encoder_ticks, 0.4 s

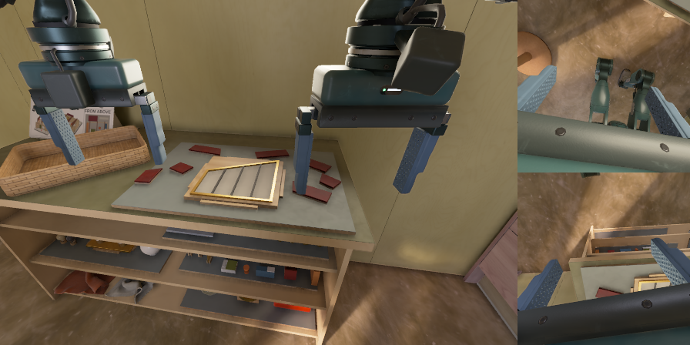R joints 136 35 -96 108 -48 98 -106, 334 -113 255, 0 0 -100, 0 100 0, 110. L joints 142 41 -114 98 -51 98 -129, 403 199 256, 0 0 -100, 0 -100 0, 110. Torso joints 267. Base. Camera 119 -1 398, 85 -1 -52, -1 -100 0
3592,2450,950,3280,1498,3159,838,110,3666,2519,749,3167,1465,3160,585,110,267,0,0,2048

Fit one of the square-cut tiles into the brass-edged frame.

3589,2448,948,3276,1496,3159,835,110,3662,2516,747,3162,1464,3160,582,110,267,8,2,2047
